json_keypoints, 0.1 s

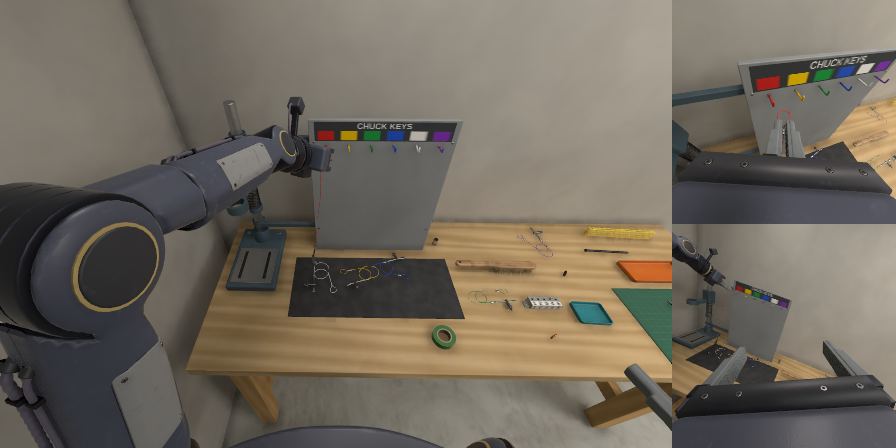R 173 -386 479, 98 18 -7, 20 -90 38, 110. L 649 33 445, 80 -34 -50, -40 -92 0, 5. Base. Head 0 44. Camera 53 -1 792, 72 0 -69, 0 -100 0
{"right": {"points": [55.7, -407.7, 487.6, 160.6, -327.1, 454.5, 186.0, -444.5, 504.0]}, "left": {"points": [553.9, 74.1, 504.6, 644.5, 21.4, 444.8, 654.2, 44.1, 444.7]}, "base": [0.0, 0.0, 0.000], "head": [0.001, 0.761]}

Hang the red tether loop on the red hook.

{"right": {"points": [55.8, -407.5, 487.5, 160.9, -326.9, 454.5, 186.2, -444.4, 504.1]}, "left": {"points": [552.2, 78.9, 500.6, 646.1, 27.4, 445.6, 654.0, 45.8, 445.5]}, "head": [0.002, 0.759]}
